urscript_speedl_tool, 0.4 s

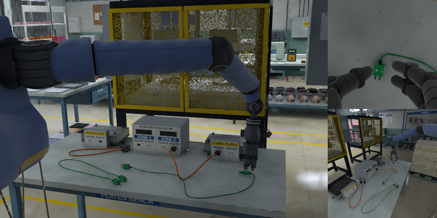R 368 645 1511, -8 99 -9, -16 -10 -98, 35, tips 0 -30 176, 15 28 178, -15 28 178. Base. Camera 700, -1 24 97, 100 3 0

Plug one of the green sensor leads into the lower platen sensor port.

speedl(in_tool([-0.005, -0.011, 0.023, 0.02, 0.02, -0.02]), a=5)
rq_move(196)
set_thumb([0.000, 0.000, 0.000])
set_index([0.000, 0.000, 0.000])
set_middle([0.000, 0.000, 0.000])
set_base([0.000, 0.000, 0.000])
